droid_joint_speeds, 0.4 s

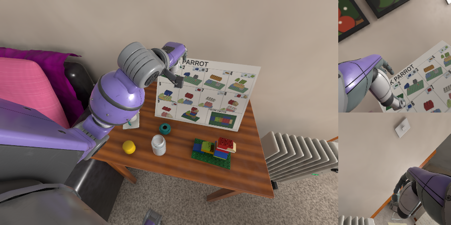R joints 54 53 -29 73 -1 -24 53, 662 -497 162, 56 -28 -78, 78 -12 61, 0, tips 18 38 106, 19 56 108, 6 43 74, -10 40 66. L joints 44 30 -13 138 7 -85 32, 517 197 293, 52 1 -85, -85 -5 -52, 47, tips 15 -4 124, 15 -90 124, 7 -44 74, -10 -40 66. Torso joints 455. Base. Head 29 52. Camera 142 37 554, 55 30 -78, 48 -88 0

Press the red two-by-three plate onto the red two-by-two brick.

[0.00, 0.00, 0.00, 0.00, 0.00, 0.00, 0.00, 1.00, 0.000, 0.000, 0.000, 0.000, 0.000, 0.000, 0.000, 0.000, 0.000, 0.000, 0.000, 0.000, 0.05, 0.39, 0.37, -0.32, 0.50, 0.38, -0.34, 0.51, 0.000, 0.000, 0.000, 0.000, 0.000, 0.000, 0.000, 0.000, 0.000, 0.000, 0.000, 0.000, 0.000, 0.000, 0.000, 0.000, 0.00, 0.00]
